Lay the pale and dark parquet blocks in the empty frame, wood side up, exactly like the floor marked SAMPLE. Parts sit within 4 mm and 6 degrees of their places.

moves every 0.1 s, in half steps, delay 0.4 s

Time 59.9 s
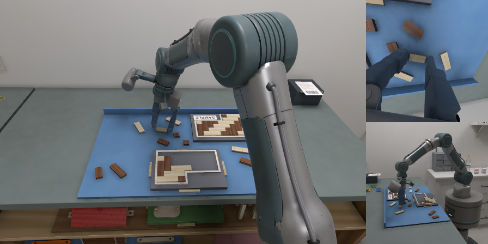C538 R483643425481598504404480519044e530538344

R500510498
R500504498
hold
hold
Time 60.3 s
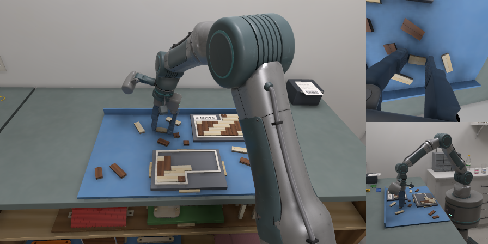C538 R483647425481598504404480519044e530538345

R502498498500502502494
hold
hold
hold
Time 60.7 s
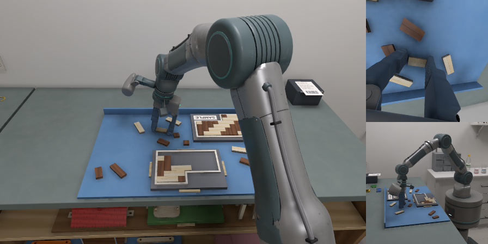C538 R483648425481598504404480519044e529539345

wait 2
R500486498
R502474494502498500500
R507464470502494500500
R511462438500488500500
R514470404498480500500
